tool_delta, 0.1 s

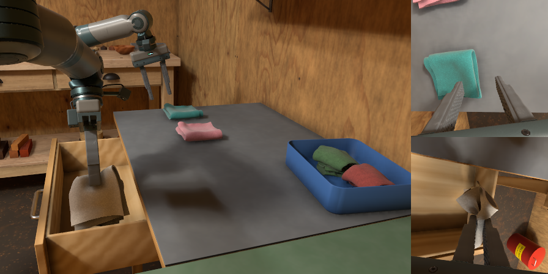R -230 367 686, 15 88 -45, 28 -48 -83, 12. L -157 312 1267, 23 97 7, -92 24 -31, 57. Base. Camera 1203, 1 35 94, 100 -3 0

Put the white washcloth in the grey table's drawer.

R500483535499501500497 L500500500 B500500500
